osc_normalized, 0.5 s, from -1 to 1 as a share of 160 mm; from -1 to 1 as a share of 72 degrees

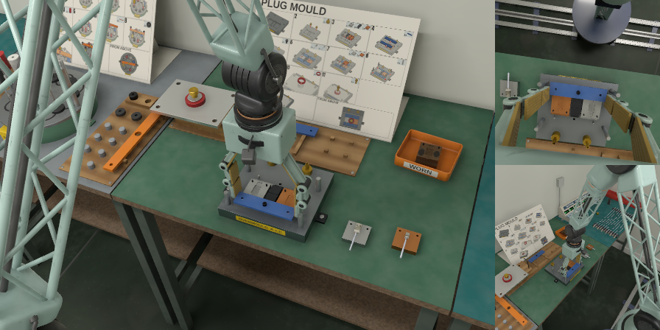R 564 -119 837, 0 0 -100, -1 100 0, 139. Base. Camera -55 -458 1672, 60 36 -72, 44 -90 -9

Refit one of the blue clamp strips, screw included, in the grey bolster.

[0.004, 0.005, -0.042, 0.000, 0.000, 0.000, -0.48, 0.000, 0.000, 0.000]
